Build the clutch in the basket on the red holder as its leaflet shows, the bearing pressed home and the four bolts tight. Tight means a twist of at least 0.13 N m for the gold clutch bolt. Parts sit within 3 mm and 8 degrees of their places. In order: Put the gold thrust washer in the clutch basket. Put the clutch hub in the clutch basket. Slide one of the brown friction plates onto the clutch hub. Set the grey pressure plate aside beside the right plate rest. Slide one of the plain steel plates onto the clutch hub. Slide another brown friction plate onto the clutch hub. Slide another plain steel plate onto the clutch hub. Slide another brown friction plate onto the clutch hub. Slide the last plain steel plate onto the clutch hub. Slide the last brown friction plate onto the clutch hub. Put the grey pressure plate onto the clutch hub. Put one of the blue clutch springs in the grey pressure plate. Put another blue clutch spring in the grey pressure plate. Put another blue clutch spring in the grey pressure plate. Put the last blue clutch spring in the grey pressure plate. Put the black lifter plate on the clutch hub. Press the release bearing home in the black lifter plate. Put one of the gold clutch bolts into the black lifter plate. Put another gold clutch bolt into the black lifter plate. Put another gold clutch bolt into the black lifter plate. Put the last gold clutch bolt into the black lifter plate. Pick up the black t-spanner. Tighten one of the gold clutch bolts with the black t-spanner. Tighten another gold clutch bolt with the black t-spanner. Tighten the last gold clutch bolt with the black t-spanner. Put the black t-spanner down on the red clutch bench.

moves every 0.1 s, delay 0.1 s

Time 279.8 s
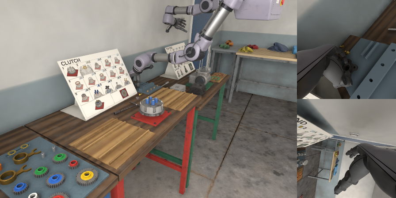C523 R578535712589545512495484598096t515488623i526605624m505606625r484606622l460602603e602489637 L479616576500600500562500421014t516474609i522437610m505456575r489460566l473462559e562546520

Lt501495498i500505497m500500497r500500497l500500498
Lt501493497i500507496
Lm500500497r500500497l500500497
Lt500492498i499508497m500500497r500500497
Lm500500497l500500498
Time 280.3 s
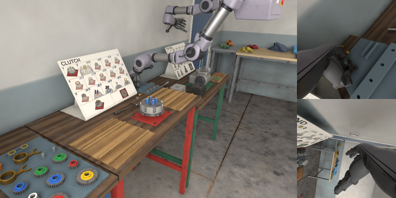C523 R578535712589545512495484598096t515488623i526605624m505606625r484606622l460602603e602489637 L479617576500600500562500421012t516473607i522438609m505456572r489460563l473462557e562546520

Lm500500497r500500497l500500498
Lt502492498m500500497l500500498
L501500500m500500497r500499497l500499498
L501496500
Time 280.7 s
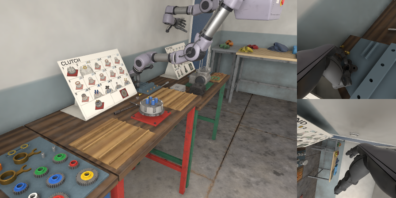C523 R578535712589545512495484598096t515488623i526605624m505606625r484606622l460602603e602489637 L479616576500600500562500422011t515473608i522438609m505456568r489460559l473462554e562546520

L501490500m500500497r500499498l500499498
L500480500t502491497i499509497m500500497r500499498l500499498
L500472499t502492497i500507497
L506466496t502493497m500499498r500499499l500499499
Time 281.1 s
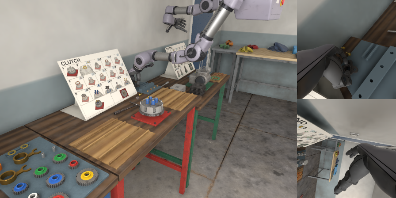C523 R578535712589545512495484598096t515488623i526605624m505606625r484606622l460602603e602490637 L480612576500600500562500421011t515473609i522439609m505456564r488458557l473461552e563547519

L514462491t502492497
L521460486t502491497i499508496
L525457481500499500500t502491496
L525460474501494499500
